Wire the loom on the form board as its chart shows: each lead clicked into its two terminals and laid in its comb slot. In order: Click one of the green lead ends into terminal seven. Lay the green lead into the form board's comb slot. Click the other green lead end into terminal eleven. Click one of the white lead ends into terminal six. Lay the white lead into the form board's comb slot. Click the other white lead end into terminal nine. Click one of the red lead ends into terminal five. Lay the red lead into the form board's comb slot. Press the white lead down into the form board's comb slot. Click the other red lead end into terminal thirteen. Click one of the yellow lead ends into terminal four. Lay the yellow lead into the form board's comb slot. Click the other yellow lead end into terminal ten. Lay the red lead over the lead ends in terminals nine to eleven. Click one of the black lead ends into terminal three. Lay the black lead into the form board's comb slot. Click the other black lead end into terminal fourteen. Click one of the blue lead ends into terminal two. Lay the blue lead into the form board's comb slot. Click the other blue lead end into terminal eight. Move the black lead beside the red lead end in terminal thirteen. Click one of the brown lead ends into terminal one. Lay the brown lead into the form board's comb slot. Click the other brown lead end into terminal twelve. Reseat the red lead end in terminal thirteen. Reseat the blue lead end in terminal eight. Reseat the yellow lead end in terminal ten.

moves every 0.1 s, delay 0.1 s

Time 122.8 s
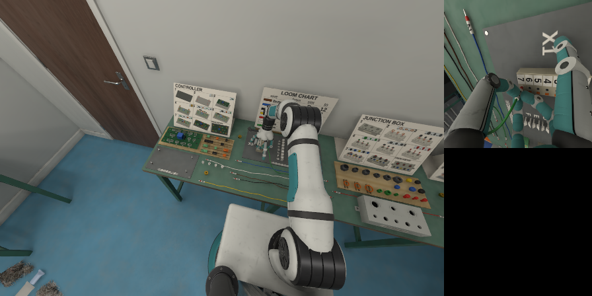C557 R571714389494594465597515522005t500491631i599468640m508510632r494508632l401468640e569590331

Rt500491502i512496491m503505500r495507501l488496491
Rt500495502i508497493r497505502l492497494
Rr499502501
Ri503499497m500500501l497499498
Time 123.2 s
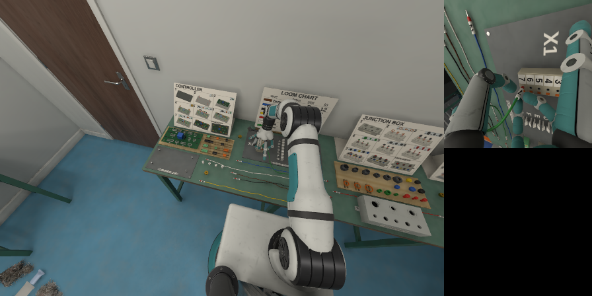C557 R571714389493594465596515522019t500483633i611464631m510514632r490514633l388464630e569590332

R500496499
R500492499r500499500
R501487499l499500499
R501484498t500501500
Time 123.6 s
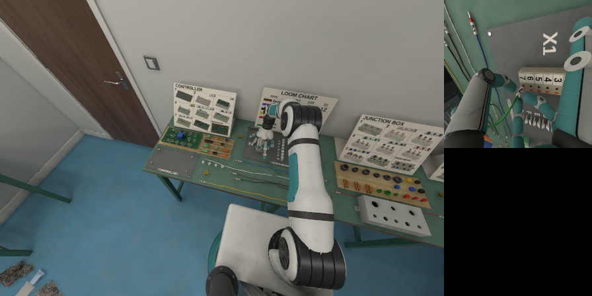C557 R571711389493594465596515522019t500482633i613463629m510514633r490514633l389464631e569588331

R501485498
hold
hold
hold
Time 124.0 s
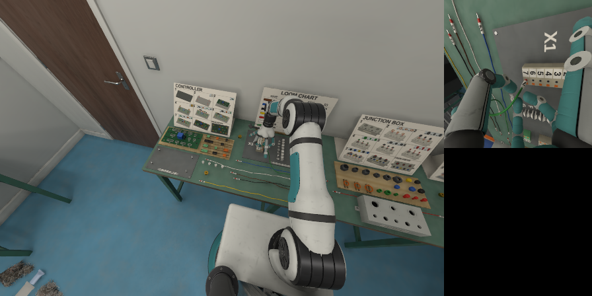C557 R571707389493594465596515522018t500483633i613463629m510514633r490514633l389464631e569586330

hold
R500484498508500498500
R500469498517500497500
R500459496522500496500
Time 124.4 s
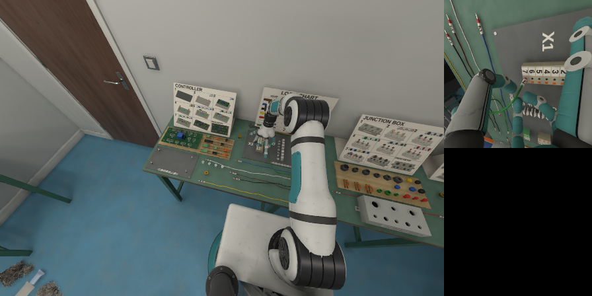C557 R571701389496597477597510523018t500483633i613463629m510514633r490514633l389464631e568574325

R500460495523500496500
R500470497516500497500
R501487499507500498500
hold
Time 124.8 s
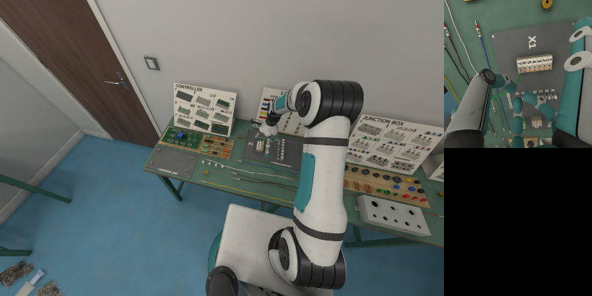C557 R571690390500600500597500524018t500483633i613463629m510514633r490514633l389464631e567557315

hold
Rt500500502i501500498m497496500r503496500l495498495
Rt500506505i496502503m496495501r504495501l498499498
Ri487504511m496495501r504495501l510503509
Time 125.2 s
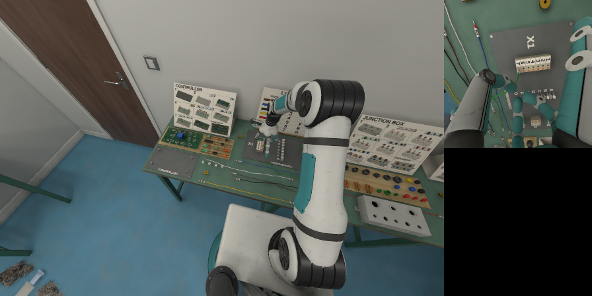C557 R571690389500600500597500524010t500486637i611464630m508510634r492510634l387463629e567557315

Rt500504503i486504510m496495500r504495500l513504511
Rt500501502i486504510m498497501r503497501l513504511
Rt500500502i485505509m498499502r502499502l514505509
Ri485505508m499500503r501500503l513504508
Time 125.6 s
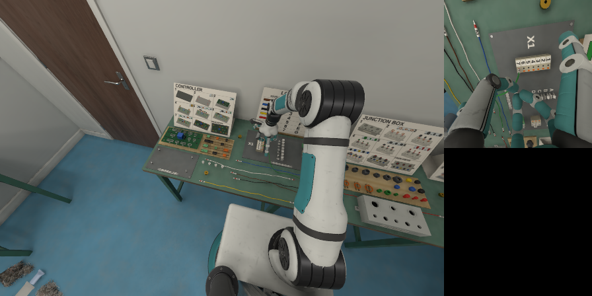C557 R571690389500600500597500524005t500488639i595469642m507508636r494507636l402468641e566557315

Rt500499501i485505507m500501503r500501503l505502503
Ri487504505m500502503r500502503
Ri490503503m501503504r499503504l495498497
Ri493503502
